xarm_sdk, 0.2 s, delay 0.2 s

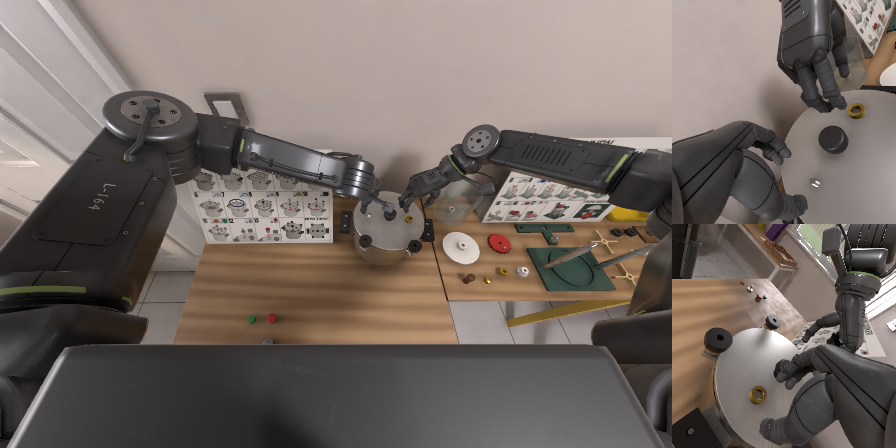R 480 -216 191, 1 -1 -100, -14 99 -1, 43, tips 13 12 104, 20 67 106, 5 67 105, -8 34 55, -18 33 50. L 490 -89 191, -1 0 -100, -89 46 1, 43, tips 12 -12 104, 20 -67 106, 6 -67 105, -8 -33 56, -18 -33 50. Base. Head 0 58. Camera 124 -2 676, 53 0 -85, 0 -100 0
right.set_servo_cartesian([480.3, -216.3, 190.9, -179.6, 0.5, -171.7])
right.set_gripper_position(448)
right.move_thumb(12.9, 11.7, 104.2)
right.move_index(20.2, 66.6, 105.7)
right.move_middle(5.2, 67.0, 104.9)
right.move_ring(-8.4, 33.8, 55.1)
right.move_little(-18.0, 33.0, 50.3)
left.set_servo_cartesian([490.0, -88.9, 190.5, 179.5, -0.2, -117.5])
left.set_gripper_position(451)
left.move_thumb(12.1, -11.9, 104.2)
left.move_index(20.3, -67.3, 105.5)
left.move_middle(5.7, -67.3, 105.4)
left.move_ring(-8.3, -33.4, 55.5)
left.move_little(-18.0, -32.9, 50.4)
base.move(0.0, 0.0, 0.0)
head.move(-0.1, 58.0)

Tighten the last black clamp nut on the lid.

right.set_servo_cartesian([397.5, -206.3, 193.7, -180.1, 0.1, -156.2])
right.set_gripper_position(451)
right.move_thumb(13.0, 11.4, 104.2)
right.move_index(20.2, 66.7, 105.7)
right.move_middle(5.0, 66.8, 104.9)
right.move_ring(-8.4, 33.8, 54.5)
right.move_little(-17.8, 33.0, 50.3)
left.set_servo_cartesian([569.0, -96.7, 190.7, 179.9, 0.0, -113.2])
left.move_thumb(11.9, -11.4, 104.2)
left.move_index(20.3, -67.2, 105.6)
left.move_middle(5.2, -67.2, 105.3)
left.move_little(-17.8, -32.9, 50.4)
